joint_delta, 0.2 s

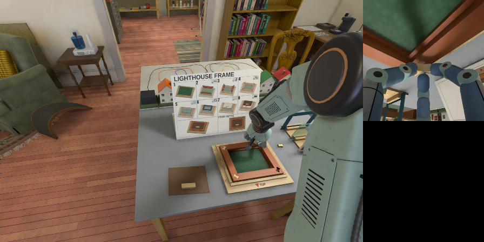R joints 20 23 116 -38 19 6, 444 -231 57, 21 -33 -92, 97 19 16, 11, tips 0 -18 146, 14 10 146, -5 3 141. Torso joints 260. Base. Camera 53 197 659, 69 -11 -72, -17 -99 0

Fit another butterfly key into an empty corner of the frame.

R472492535264490772489t500508497i494489495m500500500 B500500500
